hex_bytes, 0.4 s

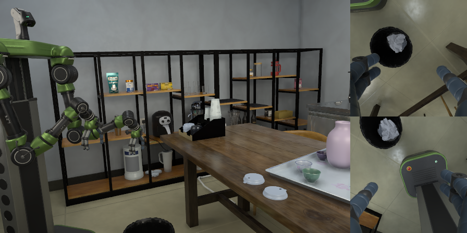R -462 371 1388, 0 100 1, -48 1 -88, 97, tips 0 -58 146, 12 56 147, -12 57 147. L -265 491 1643, 0 100 1, 48 -1 88, 88, tips 0 53 146, 12 -52 147, -12 -52 147. Base. Camera 1276, -1 17 99, 100 5 0

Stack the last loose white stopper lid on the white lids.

7F17F07FD80080080039A80080080080080080080080080080D80E8028008008004BF80080080080080080080080080082277B7E7
